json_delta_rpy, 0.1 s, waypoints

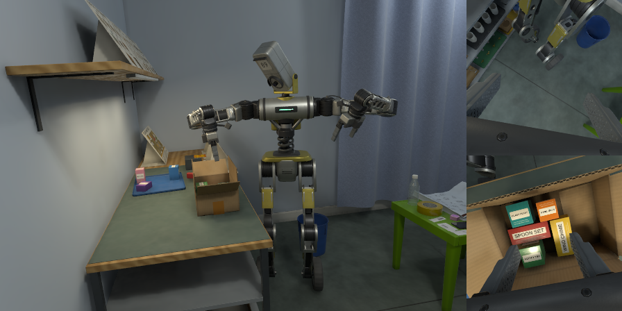R 444 -332 221, -3 11 -99, 96 29 0, 66. L 324 255 275, -40 -31 -86, -61 79 0, 110. Base. Camera 1805 -36 556, -96 -15 -23, -14 99 -6

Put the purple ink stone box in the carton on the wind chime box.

{"right": {"position": {"x": -23.5, "y": -71.7, "z": 9.7}, "rotation": {"roll": -4.8, "pitch": -1.1, "yaw": -3.1}, "grip": 0.71}, "left": {"position": {"x": 0.5, "y": -0.2, "z": 0.4}, "rotation": {"roll": 0.1, "pitch": 0.0, "yaw": 0.5}}}
